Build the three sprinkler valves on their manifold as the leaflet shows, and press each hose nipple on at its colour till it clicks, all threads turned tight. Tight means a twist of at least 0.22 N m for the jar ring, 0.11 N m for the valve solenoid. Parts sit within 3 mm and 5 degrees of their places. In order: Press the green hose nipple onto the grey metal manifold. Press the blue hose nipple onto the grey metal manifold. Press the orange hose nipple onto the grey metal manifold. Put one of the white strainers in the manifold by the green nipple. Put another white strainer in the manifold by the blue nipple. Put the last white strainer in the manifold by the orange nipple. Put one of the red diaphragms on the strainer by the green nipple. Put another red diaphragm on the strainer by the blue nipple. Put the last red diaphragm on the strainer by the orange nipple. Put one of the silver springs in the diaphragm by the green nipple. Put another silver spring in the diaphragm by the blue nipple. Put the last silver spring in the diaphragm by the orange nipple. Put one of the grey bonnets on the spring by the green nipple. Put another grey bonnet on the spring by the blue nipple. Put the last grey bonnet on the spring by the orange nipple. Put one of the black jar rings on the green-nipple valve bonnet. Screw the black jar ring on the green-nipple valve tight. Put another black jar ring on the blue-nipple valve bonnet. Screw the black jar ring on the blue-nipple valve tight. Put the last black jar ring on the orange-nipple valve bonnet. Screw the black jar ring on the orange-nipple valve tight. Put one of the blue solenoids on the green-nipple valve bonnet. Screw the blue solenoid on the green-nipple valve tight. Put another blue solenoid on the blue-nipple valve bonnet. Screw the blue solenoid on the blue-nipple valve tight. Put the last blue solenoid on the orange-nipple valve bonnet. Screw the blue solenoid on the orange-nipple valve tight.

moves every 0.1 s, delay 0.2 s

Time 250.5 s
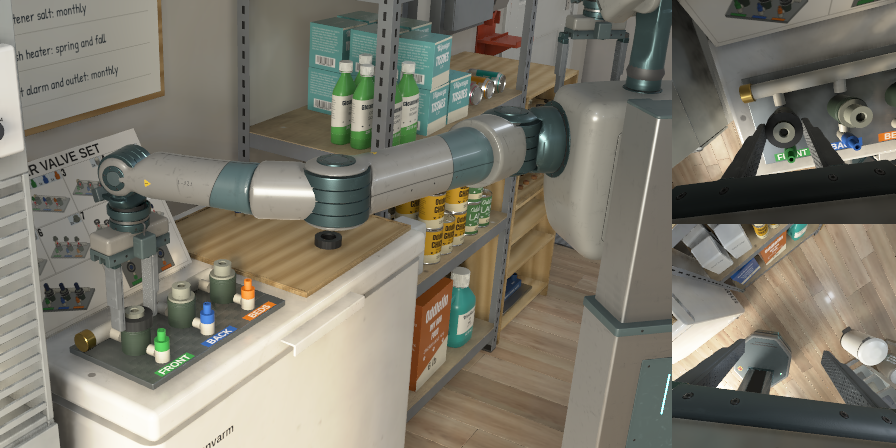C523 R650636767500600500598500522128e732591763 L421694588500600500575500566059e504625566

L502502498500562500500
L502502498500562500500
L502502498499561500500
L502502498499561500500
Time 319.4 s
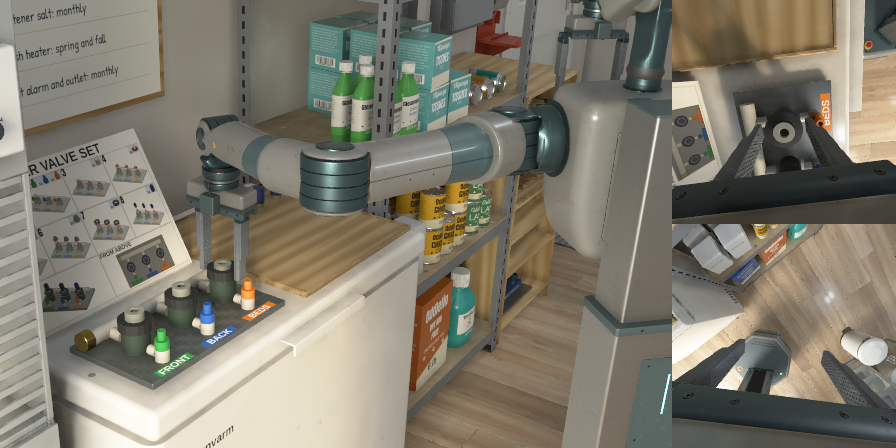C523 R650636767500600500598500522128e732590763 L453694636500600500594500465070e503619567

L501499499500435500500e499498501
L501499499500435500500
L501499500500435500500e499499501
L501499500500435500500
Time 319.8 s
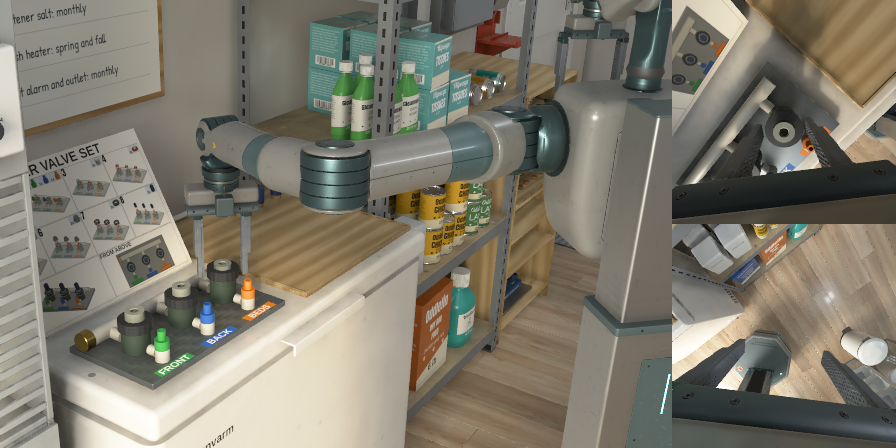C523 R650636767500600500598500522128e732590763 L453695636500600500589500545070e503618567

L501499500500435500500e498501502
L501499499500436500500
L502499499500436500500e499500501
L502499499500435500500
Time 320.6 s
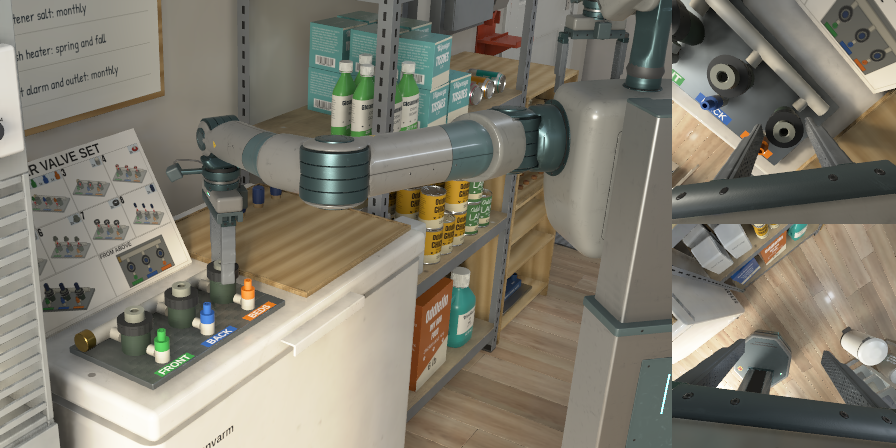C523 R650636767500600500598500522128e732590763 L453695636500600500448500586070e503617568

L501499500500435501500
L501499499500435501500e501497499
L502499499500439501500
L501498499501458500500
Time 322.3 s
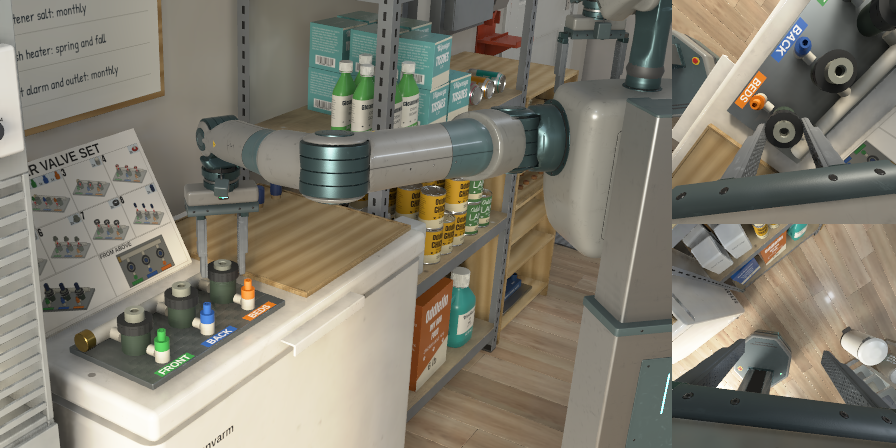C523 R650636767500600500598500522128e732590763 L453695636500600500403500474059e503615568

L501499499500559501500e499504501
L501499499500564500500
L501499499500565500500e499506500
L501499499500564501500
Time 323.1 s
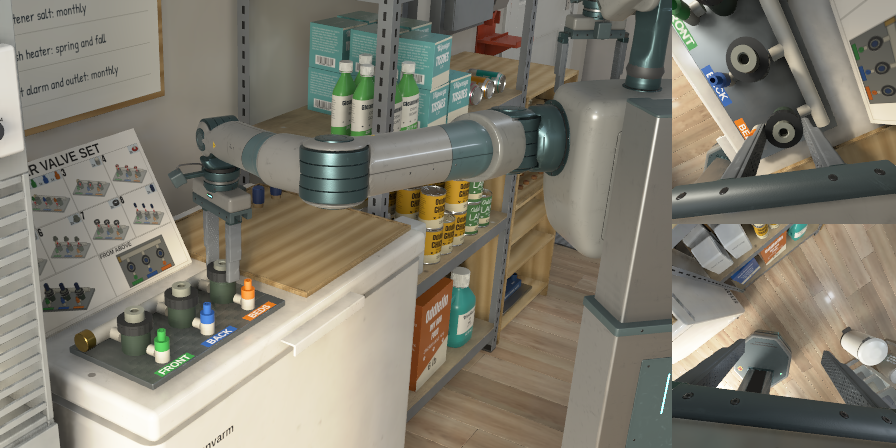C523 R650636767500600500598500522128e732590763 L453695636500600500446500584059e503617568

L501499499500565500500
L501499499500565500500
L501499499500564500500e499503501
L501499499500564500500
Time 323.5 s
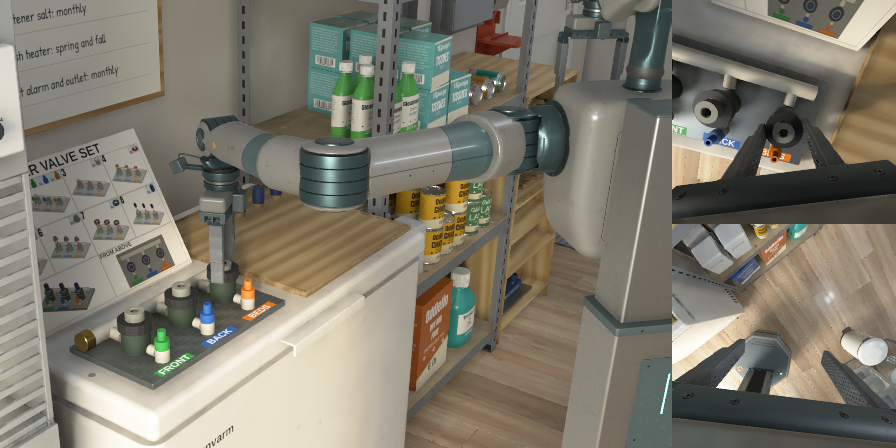C523 R650636767500600500598500522128e732590763 L453695636500600500535500594059e503618568

L501499499500565500500e501505498
L501499499500565500500
L501499499500565500500e499503501
L501499499500564500500
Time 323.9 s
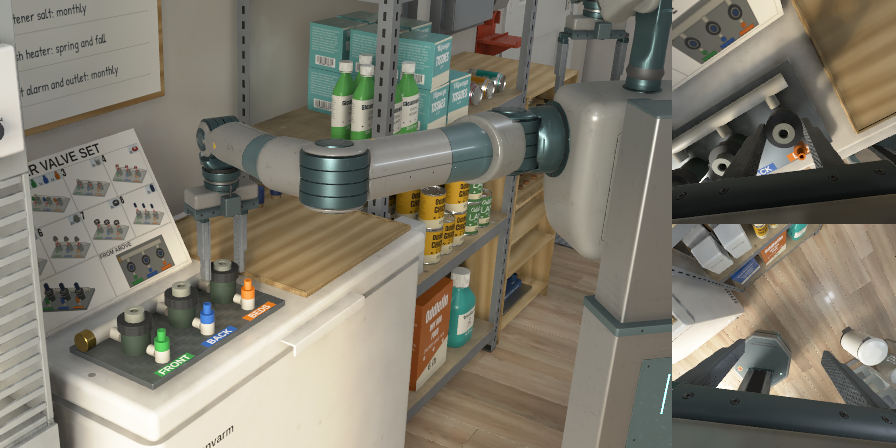C523 R650636767500600500598500522128e732590763 L453695636500600500593500538059e503619568

L501499498500565500500e499503501
L501499498500565500500
L501499498500565500500e499502501
L501499499500564500500
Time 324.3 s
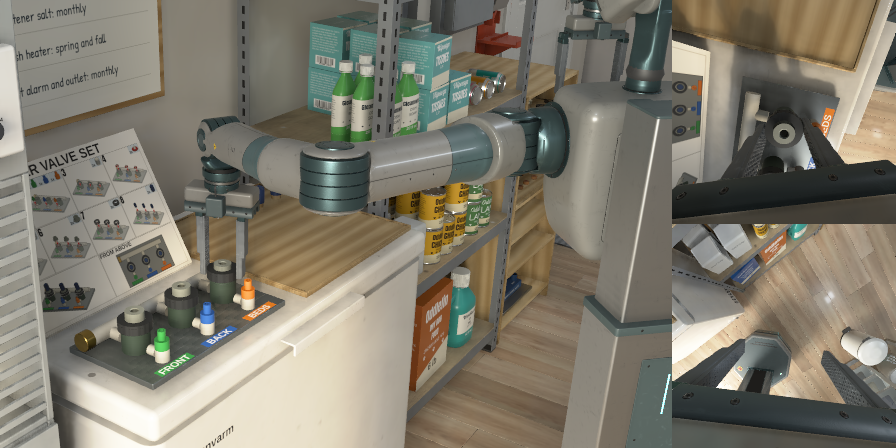C523 R650636767500600500598500522128e732590762 L453695636500600500591500458059e503620567

L501499499500564500500e498504502
L501499499500565500500
L501499499500565500500e498503502
L501499499500565500500
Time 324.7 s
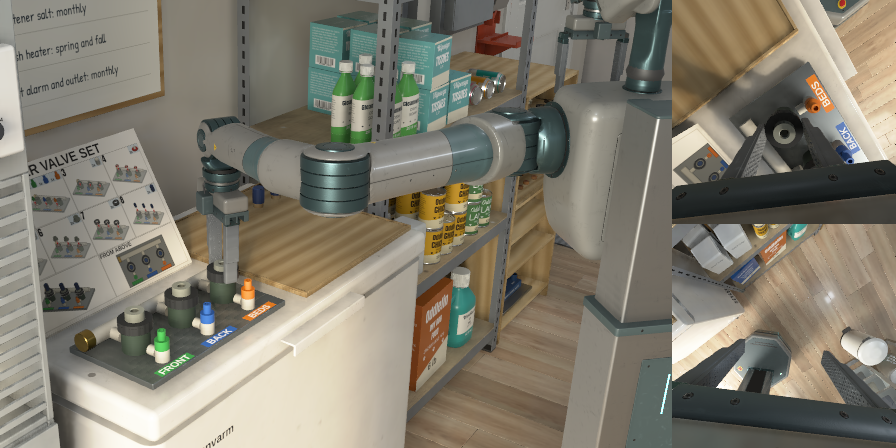C523 R650636767500600500598500522128e732590762 L453695636500600500531500405059e503620567

L501499499500564500500e498503502
L501499499500561500500
L501499499500542500500
hold
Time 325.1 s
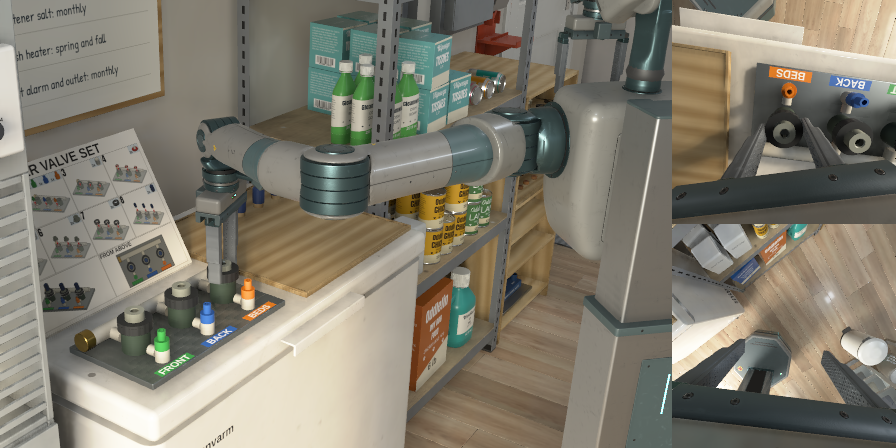C523 R650636767500600500598500522128e732591762 L453695636500600500452500412059e503621567

hold
L501498499500501500500
hold
hold
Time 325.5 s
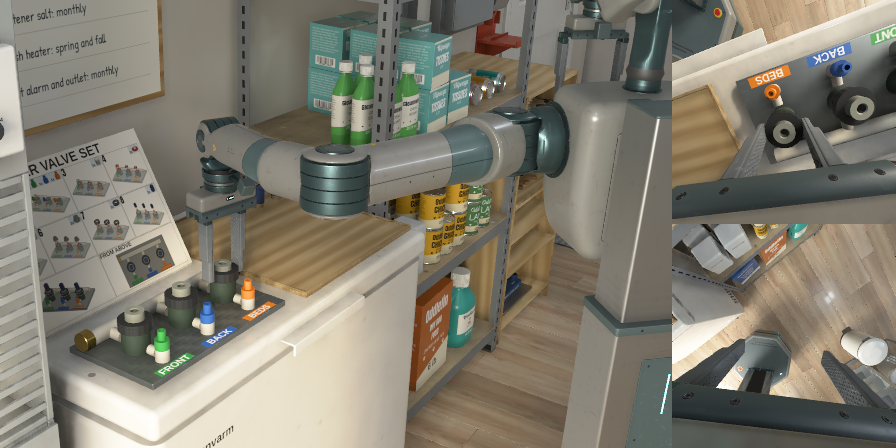C523 R650636767500600500598500522128e732591762 L453695636500600500430500428059e503621567

L501498499500500500511
hold
hold
hold
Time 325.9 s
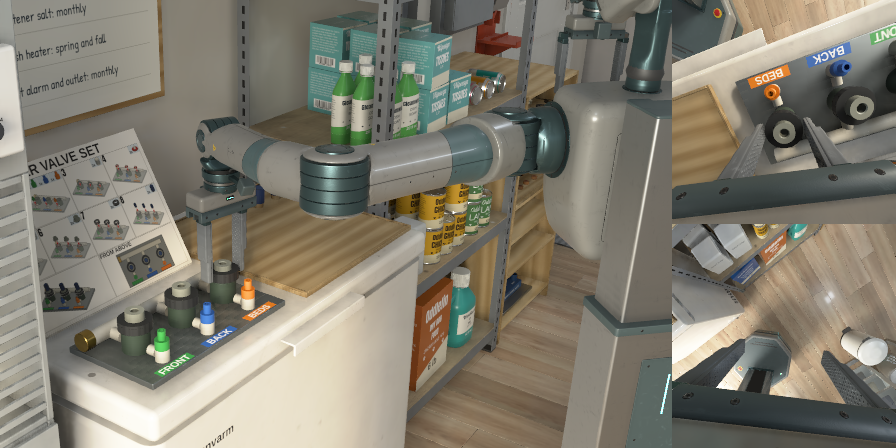C523 R650636767500600500598500522128e732591762 L453695636500600500430500428070e503621567

L501499499500496500500
L501499499500477500500e498502502
L501499499500456500500
L502499500500442500500e498500502
L502499500500437500500
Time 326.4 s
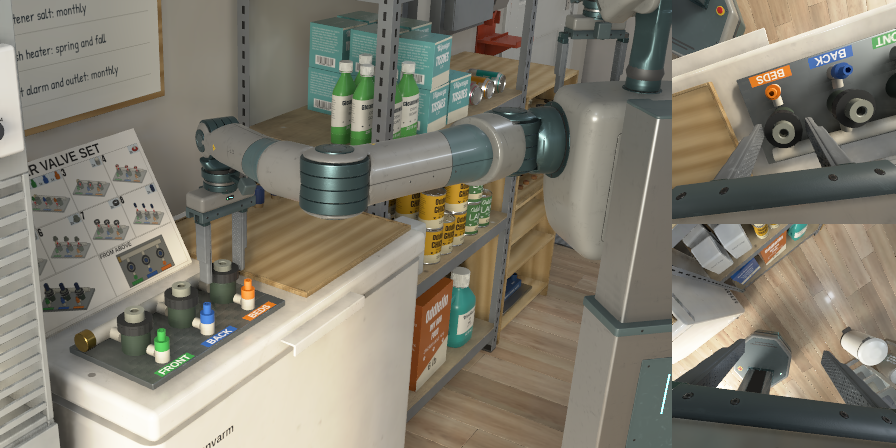C523 R650636767500600500598500522128e732590762 L453695636500600500443500418070e503621567

L501499500500435501500e499500501
L501499499500435500500
L501499499500435500500e499500501
L501499499500435500500
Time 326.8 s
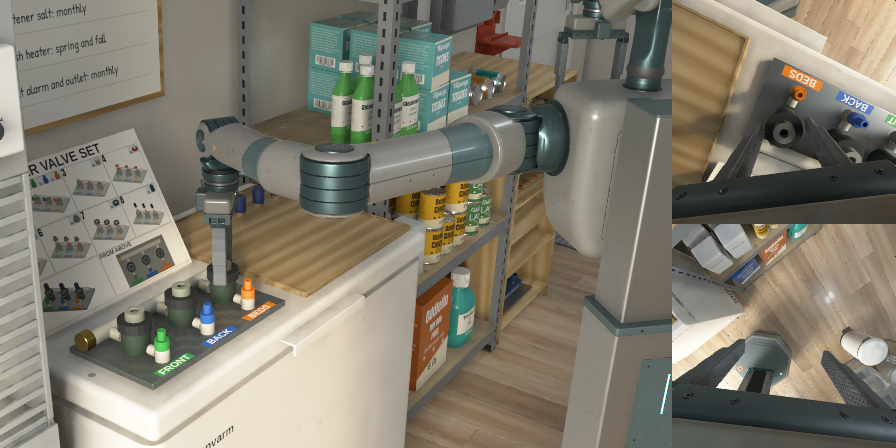C523 R650636767500600500598500522128e732590763 L453695636500600500519500402070e503620567

L501499499500435500500e499500501
L501498499500436500500
L501498499500436500500e499500501
L501499500500435500500
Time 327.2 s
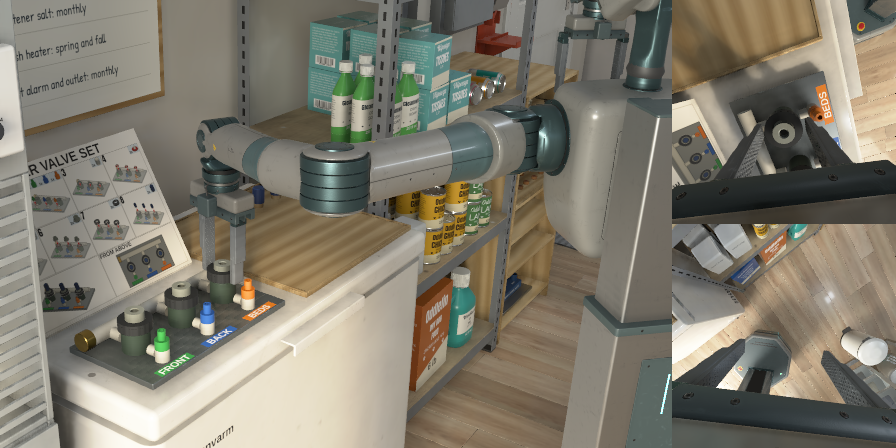C523 R650636767500600500598500522128e732590763 L453695636500600500585500447070e503620567

L502499500500435500500e499500501
L502499500500435500500
L501498499500436500500e499499501
L501498499500435500500
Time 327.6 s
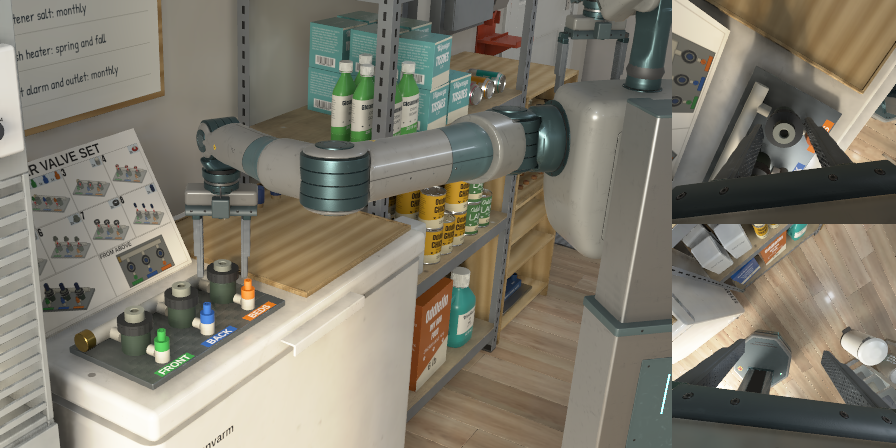C523 R650636767500600500598500522128e732590763 L453695636500600500596500526070e503619567

L501499499500435500500e499499501
L501499499500435500500
L501499499500436500500e499500501
L501498500501436500500
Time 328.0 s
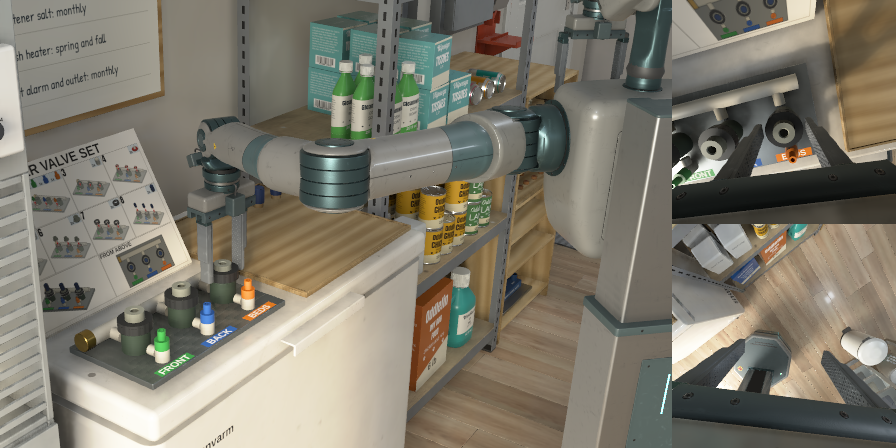C523 R650636767500600500598500522128e732590763 L453695636500600500555500583070e503618568

L501499500501435500500e500499500
L501499499500435500500
L501499499500435500500e499499501
L501499499500436500500
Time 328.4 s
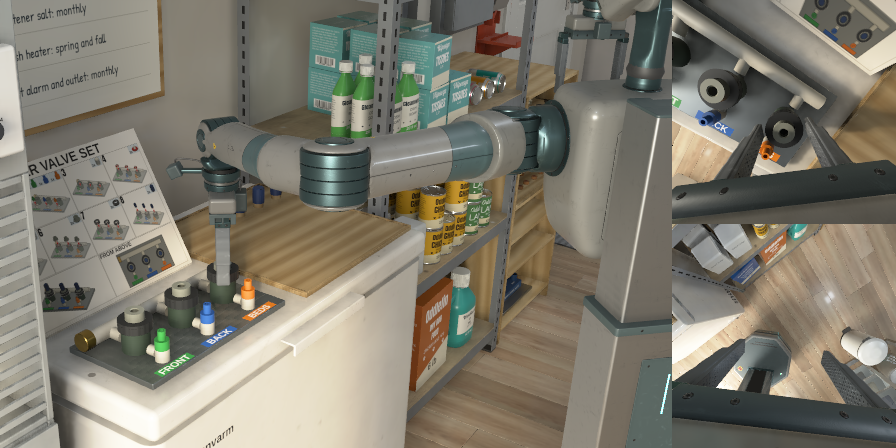C523 R650636767500600500598500522128e732590763 L453695636500600500467500594070e503617568

L501499500500436500500e499499501
L501499499500435500500
L501498500500435500500e500499500
L502498499500439501500
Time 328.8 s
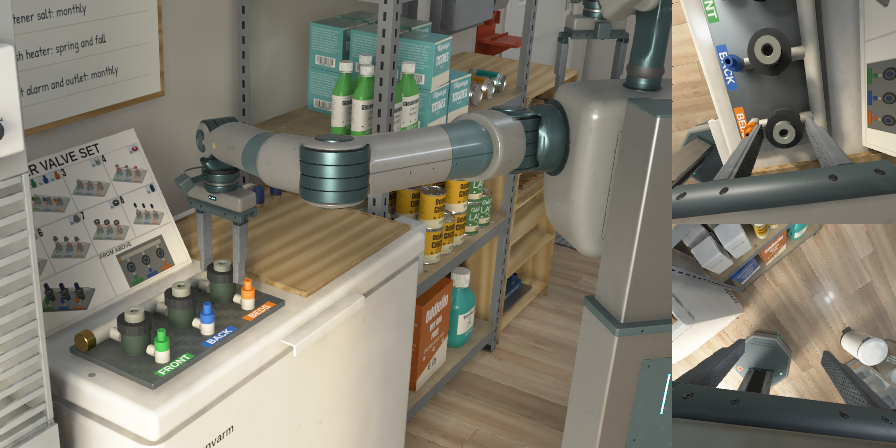C523 R650636767500600500598500522128e732590763 L453695636500600500408500540070e503616568

L502499499500458500500
hold
hold
hold
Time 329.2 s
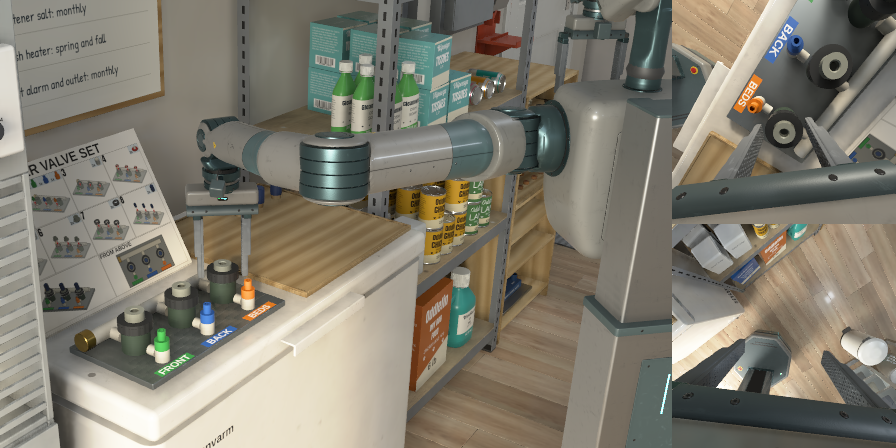C523 R650636767500600500598500522128e732590763 L453695636500600500403500475070e503615568

hold
L501498500500500501486
hold
hold
hold
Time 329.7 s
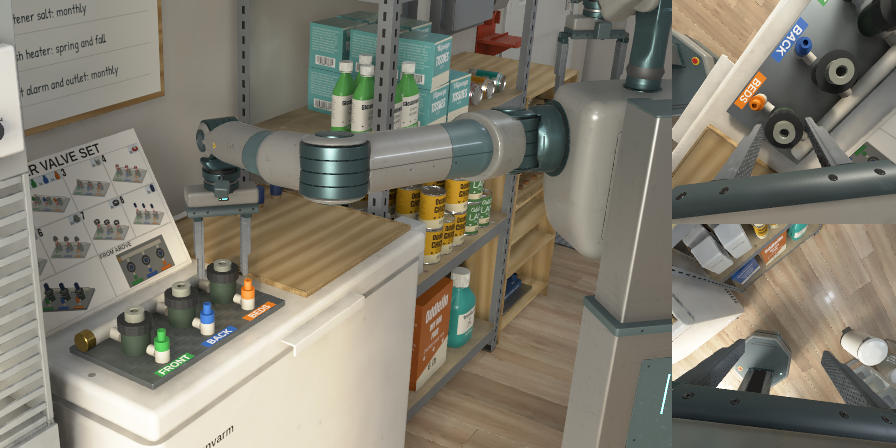C523 R650636767500600500598500522128e732590763 L453695636500600500404500473059e503615568

L501499499500512500500
L501499499500534500500e500504499
L501499499500553500500
L501499499500562500500e499506500
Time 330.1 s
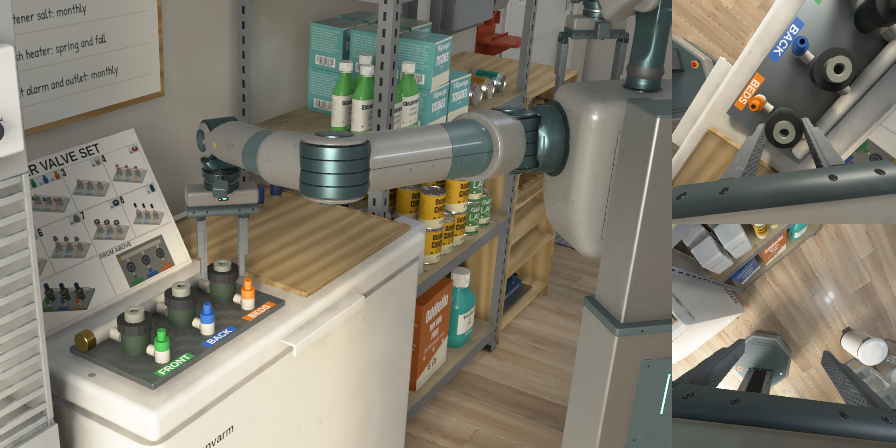C523 R650636767500600500598500522128e732590763 L453695636500600500402500482059e503615568

L501499499500564500500
L501499499500565500500
L502499499500565500500e499503501
L502499499500565500500
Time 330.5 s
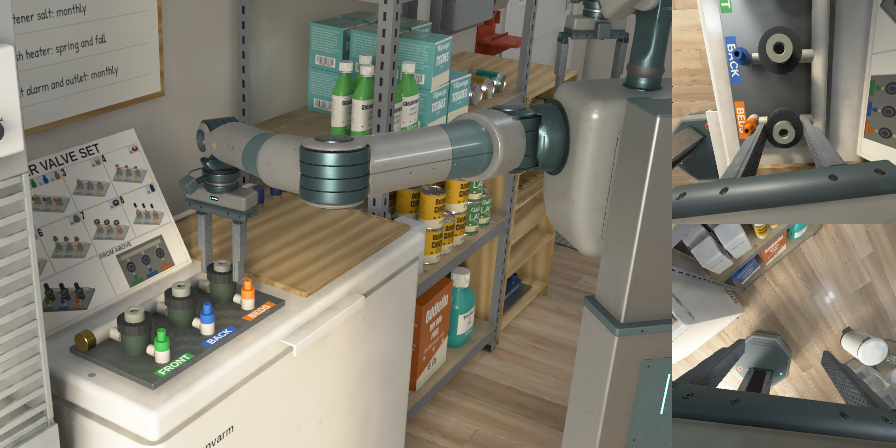C523 R650636767500600500598500522128e732590763 L453695636500600500417500555059e503617568

L502499499500565500500e499504501
L502499499500565500500
L502499499500564500500e498504502
L502499499500564500500
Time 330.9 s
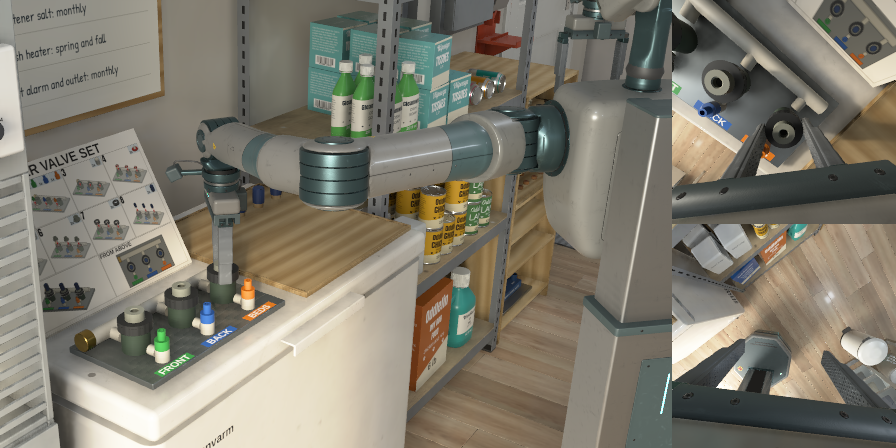C523 R650636767500600500598500522128e732590763 L453695636500600500485500599059e503617568

L502499499500565500500e500504499
L502499499500565500500
L502499498500565500500e498504502
L502499498500565500500
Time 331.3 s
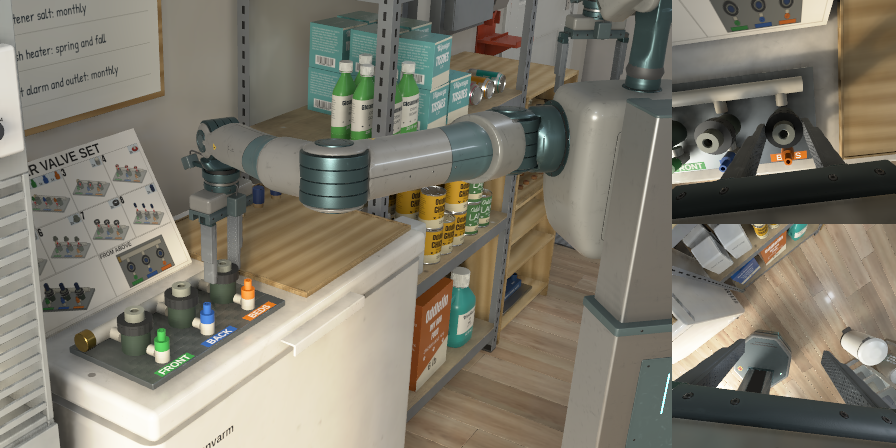C523 R650636767500600500598500522128e732590763 L453696636500600500569500572059e503619567

L502499498500565500500e499504501
L501499498500564500500
L501499498500564500500e498503502
L501499498500565500500
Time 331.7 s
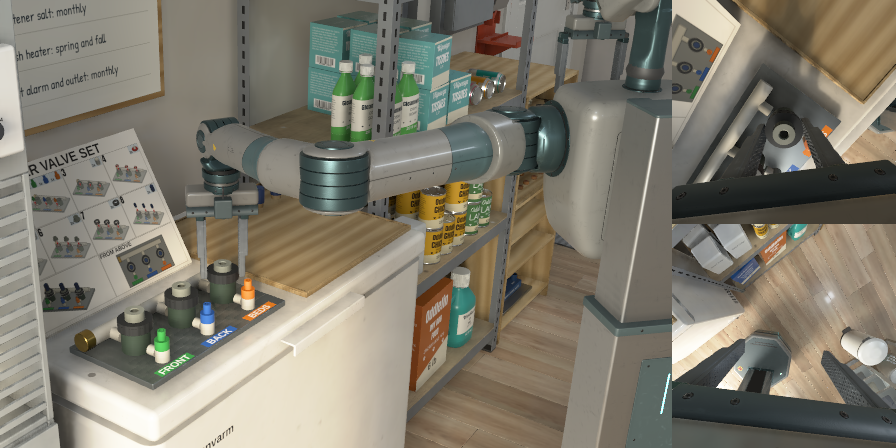C523 R650636767500600500598500522128e732590762 L453696636500600500600500498059e503620567

L501499498500565500500e499502501
L501499498500565500500
L501499498500564500500e499502501
L501499498500564500500
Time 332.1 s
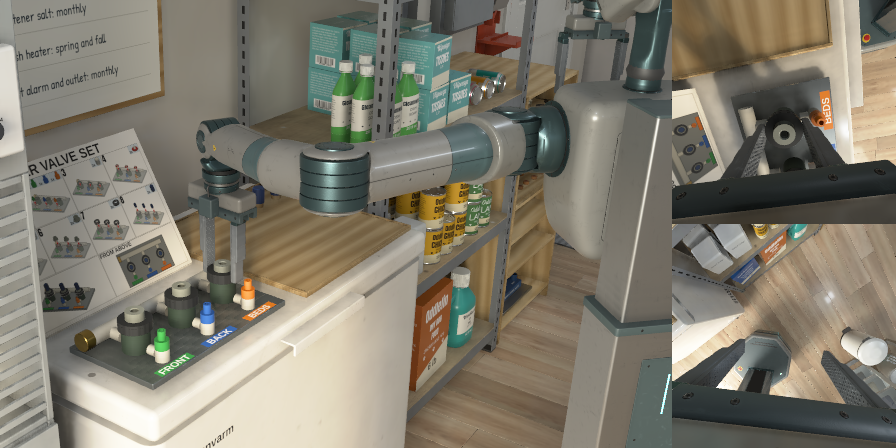C523 R650636767500600500598500522128e732591762 L453696636500600500567500425059e503620567

L501499498500565501500e499503501
L501499498500565501500
L501499499500565500500e500503499
L501499499500565500500
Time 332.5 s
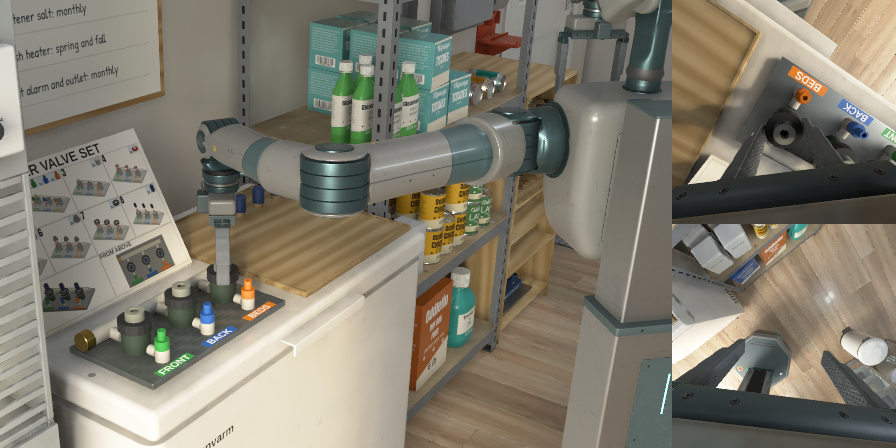C523 R650636767500600500598500522128e732591762 L453696636500600500501500400059e503620567

L501499499500552500500
L501499499500530500500e499502501
hold
L501499499500503500500
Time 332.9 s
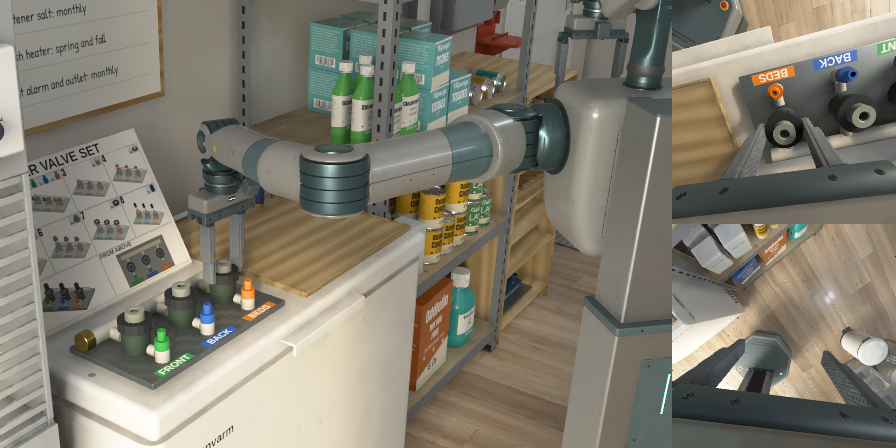C523 R650636767500600500598500522128e732590763 L453696636500600500432500427059e503621567

hold
hold
hold
L501499499500500500511
hold
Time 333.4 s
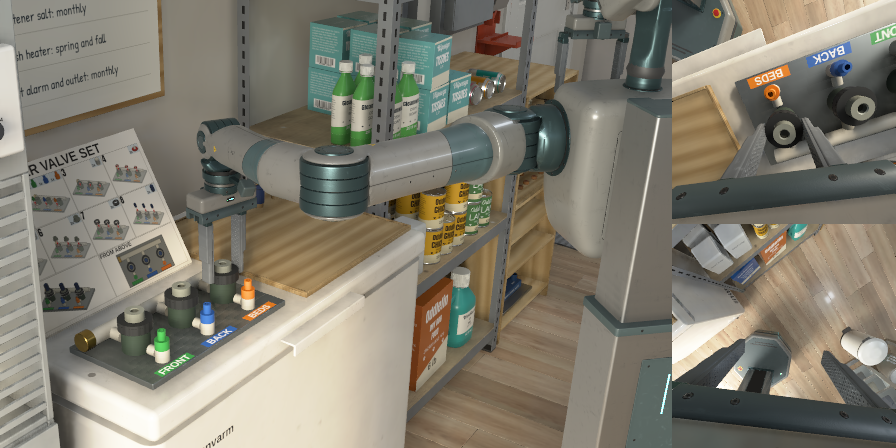C523 R650636767500600500598500522128e732590763 L453696636500600500430500429059e503621567

hold
hold
L501498500500488500500
L501498500500468500500
L501499499500450500500e499499501
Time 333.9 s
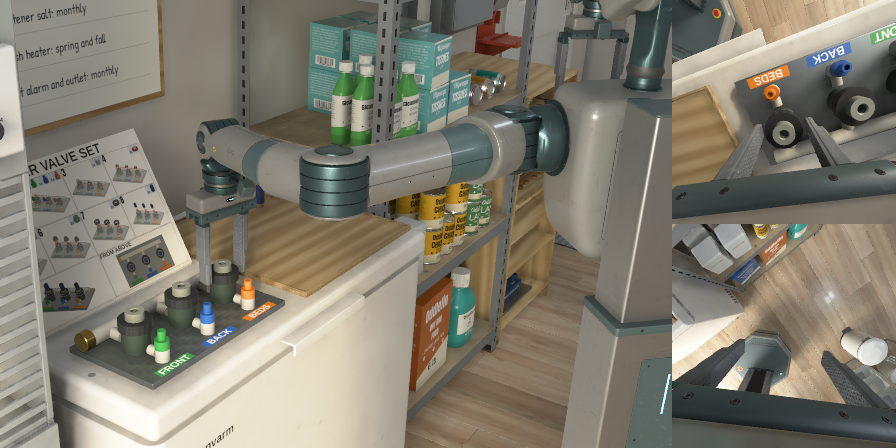C523 R650636767500600500598500522128e732590763 L453696636500600500431500428070e503621567

L501499499500441500500
L501499499500439500500e499502501
L501498500500439501500
L501499500500439501500e499501501
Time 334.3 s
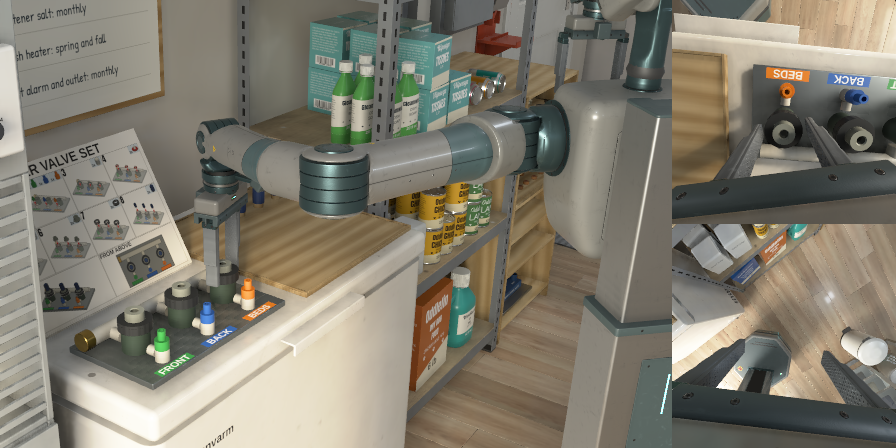C523 R650636767500600500598500522128e732590763 L453696636500600500485500401070e503620567

L502499500500439500500
L501499499500439500500e499499501
L501499499500439500500
L501498499500439500500e499499501
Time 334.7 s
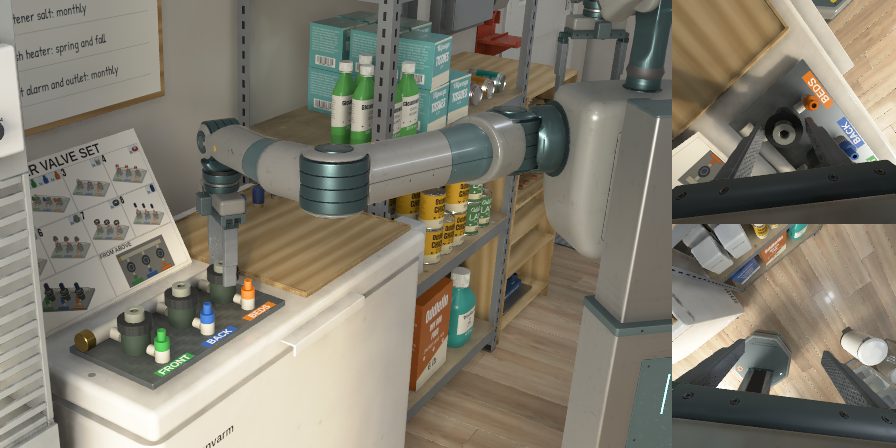C523 R650636767500600500598500522128e732590763 L453696636500600500558500419070e503620568

L501498499500439500500
L501499499500439500500e499500501
L501499499500439500500
L502499500500439500500e499500501
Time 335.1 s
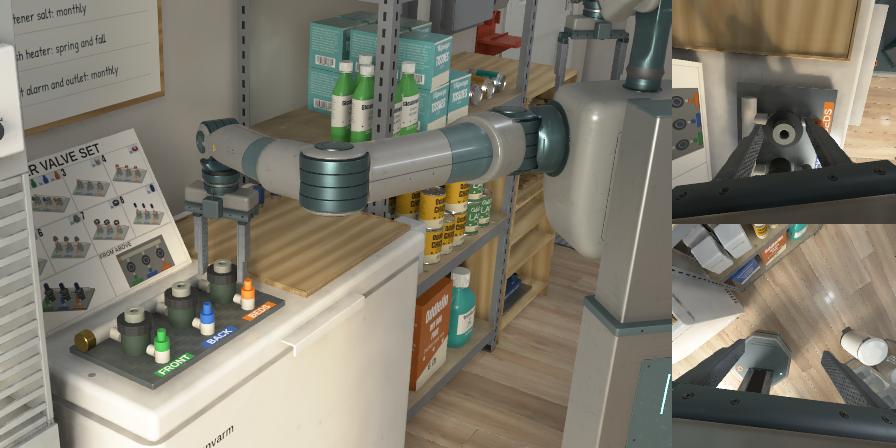C523 R650636767500600500598500522128e732590763 L453696636500600500599500483070e503619568

L502498500500438500500
L501499500500438500500e499499501
L501499499500439500500
L501499499500439500500e499500501
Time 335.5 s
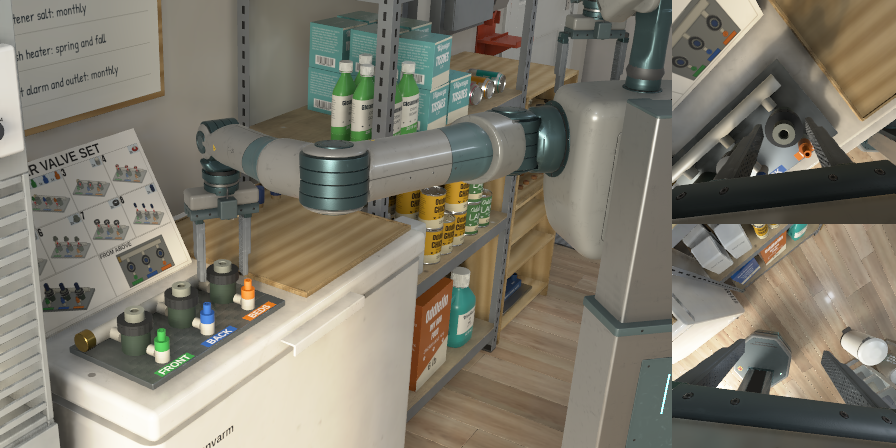C523 R650636767500600500598500522128e732590763 L453696636500600500582500557070e503619568

L501498499500439500500
L501499499500439501500e499500501
L501499499500439501500
L501499500500451500500e499500501
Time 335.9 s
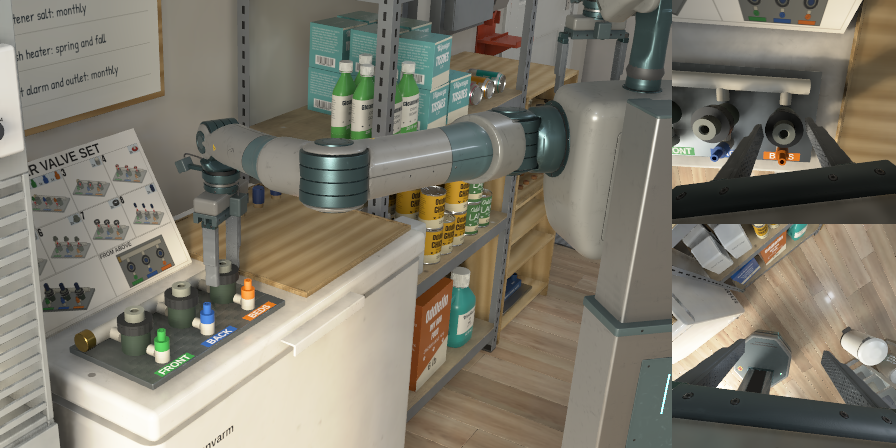C523 R650636767500600500598500522128e732590763 L453696636500600500518500598070e503618568

L501498500501471500500
hold
hold
L501499499500500500500
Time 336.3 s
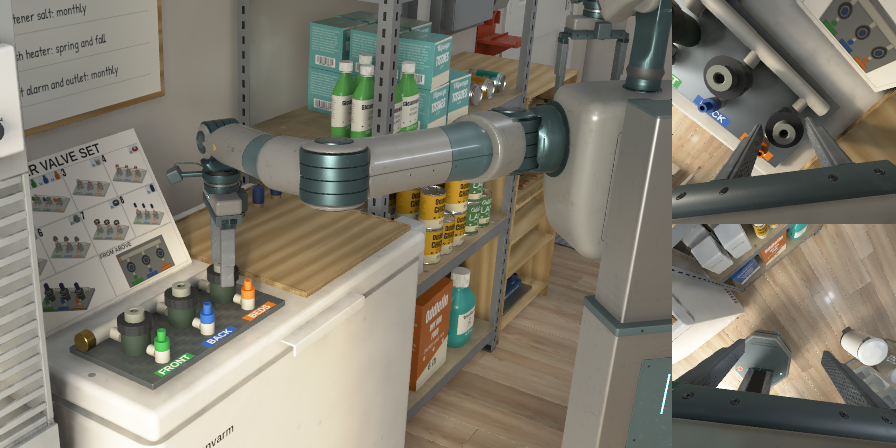C523 R650636767500600500598500522128e732591762 L453696636500600500466500594070e503618568

hold
L501499499500500500485
hold
hold
hold
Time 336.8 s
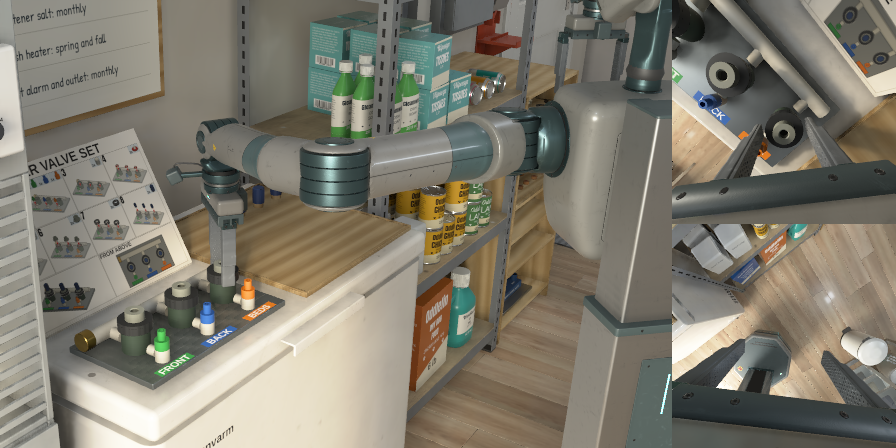C523 R650636767500600500598500522128e732590762 L453696636500600500464500593059e503618568

L502499499500512500500
L502499499500534500500e498502502
L502499499500554500500
L502499499500563500500e499505500
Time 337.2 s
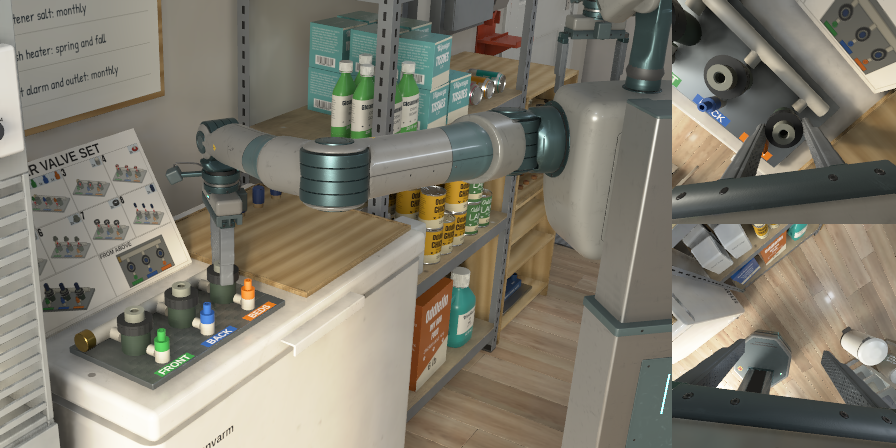C523 R650636767500600500598500522128e732590762 L453696636500600500480500598059e503618568

L502499499500565500500
L502499499500565500500
L502499499500565500500e499502501
L502499499500565500500
